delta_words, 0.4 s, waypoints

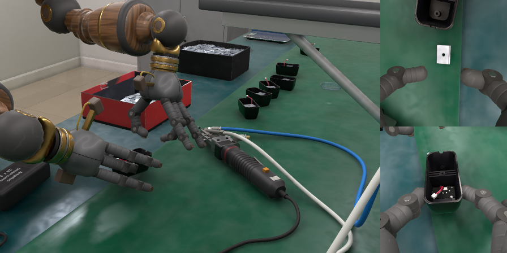R -121 397 750, 55 52 66, 77 -1 -64, 34, tips 0 -27 144, 23 78 145, 0 25 146, -23 78 145. L -66 395 850, -12 95 -29, -85 5 52, 34, tips 0 27 129, 23 -100 131, 0 -25 130, -23 -102 129. Camera 447, 1 39 92, 100 -3 0

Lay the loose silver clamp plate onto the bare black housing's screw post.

R left 11 down 6 near 23 tipaway 3 cw 7 tipright 3 close 15t500513496i500500500m500481494r500500500 L left 2 down 7 near 4 tipaway 10 ccw 1 tipright 4 open 1t500500500i500497497m500500500r500500500
